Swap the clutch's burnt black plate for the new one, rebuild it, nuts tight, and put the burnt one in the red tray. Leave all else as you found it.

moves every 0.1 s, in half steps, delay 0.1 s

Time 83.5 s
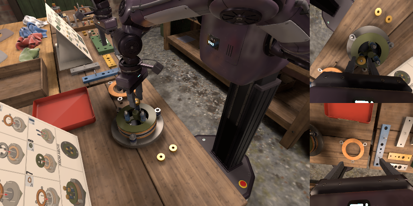C541 R451587439500600500441500581110e496512497 L480606372500600500427500431034e532510324

L502500498500606500500
L504498499500606500500
L504498499500606502500e511474524
L504498497500606502500
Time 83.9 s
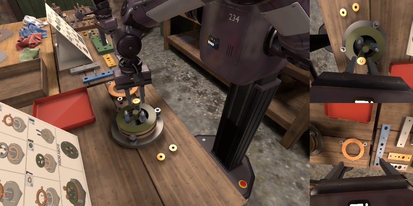C541 R450587439500600500441500581110e496512497 L480606372500600500400500496034e535504329

L504498499500608500500
L502498500500608500500e510478531
L502498500500606500500
L502498500500606500500
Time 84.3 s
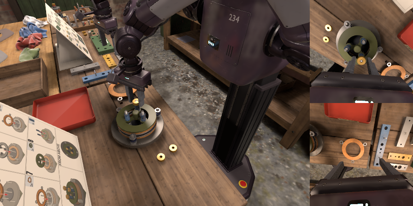C541 R450587439500600500441500581110e496512497 L480606372500600500430500571034e538499335

L504498499500606500500
L504498499502606502500e505488517
L504500497502606502500e499498504
L502500498500606500500e496504501
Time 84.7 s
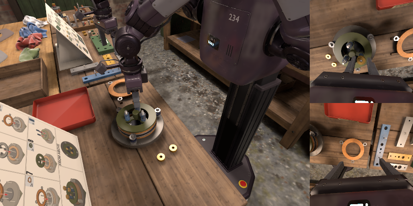C541 R451587439500600500441500581110e496512497 L480606372500600500515500599034e540495338

L502498500500606500500e497504505
L502498500500608500500e497500505
L504498499500608502500e496502501
L504498499500606502500e496504501
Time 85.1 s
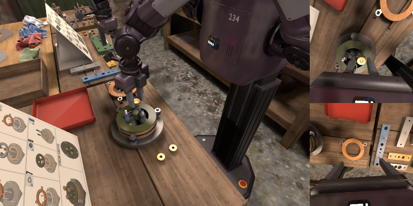C541 R450587439500600500441500581110e496512497 L480606372500600500577500564034e540495338

L504498499500606500500e496506499
L502498498500606500500e494506501
L502500498500606500500e496504503
L502500500500608500500e496504503
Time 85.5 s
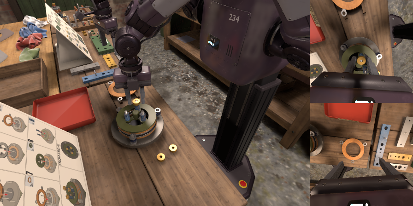C541 R450587439500600500441500581110e496512497 L480606372500600500597500477034e540496338

L504498501500608500500
L504498499500606500500
L504498499500598500466
L502498500500558500500
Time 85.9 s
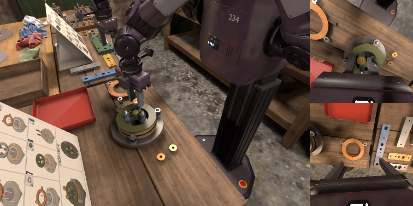C541 R451587439500600500441500581110e496512497 L480606372500600500559500420034e541493343

L502498498500506500500
L502500498500452500500
L502500500500412500500
L504500499500396502500
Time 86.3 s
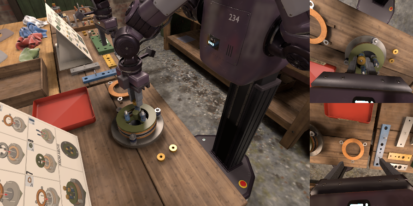C541 R451587439500600500441500581110e496512497 L480606372500600500586500448024e540495340

L504498499500392502500
L502498500500392500500
L502498500502394500500
L502498500502394502500
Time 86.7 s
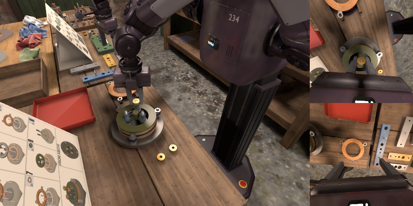C541 R451587439500600500441500581110e496512497 L480606372500600500598500518024e537500333

L502498500500392500500
L502498500500394500500
L502498500500394502500
L502498500500394502500e486526482
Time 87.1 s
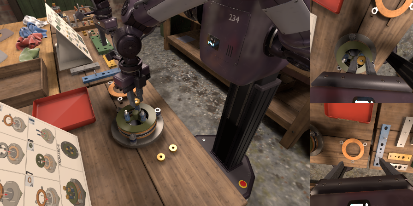C541 R451587439500600500441500581110e496512497 L480606372500600500553500585024e534506327

L502498500500394500500
L502498500500392500500
L502498500500392502500
L502498500500394500500e490524490
